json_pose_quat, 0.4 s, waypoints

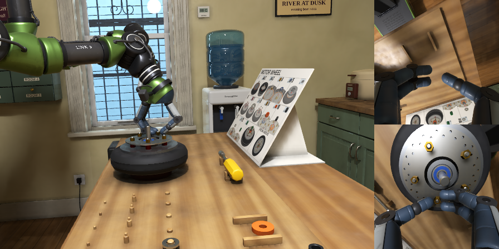R 470 22 107, -2 0 -100, -94 34 2, 10, tips 0 -14 129, 12 13 131, -12 13 131. L 443 360 169, 0 0 -100, 49 87 0, 16, tips 0 17 129, 12 -16 131, -12 -16 131. Base. Camera 486 -801 284, 7 98 -18, 100 -8 -4
{"right": {"position": [0.470, 0.022, 0.107], "rotation": [0.010, 0.573, -0.819, -0.004], "gripper": 0.010, "thumb": [0.000, -0.014, 0.129], "index": [0.012, 0.013, 0.131], "middle": [-0.012, 0.013, 0.131]}, "left": {"position": [0.443, 0.360, 0.169], "rotation": [0.000, -0.256, -0.967, 0.001], "gripper": 0.016, "thumb": [0.000, 0.017, 0.129], "index": [0.012, -0.016, 0.131], "middle": [-0.012, -0.016, 0.131]}, "base": [0.000, 0.000, 0.000]}

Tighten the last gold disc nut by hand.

{"right": {"position": [0.472, 0.023, 0.108], "rotation": [0.000, 0.743, -0.669, 0.000], "gripper": 0.009, "thumb": [0.000, -0.014, 0.130], "index": [0.012, 0.014, 0.131], "middle": [-0.012, 0.012, 0.131]}, "left": {"position": [0.444, 0.360, 0.168], "rotation": [0.002, -0.257, -0.966, 0.001], "thumb": [0.000, 0.017, 0.130]}}
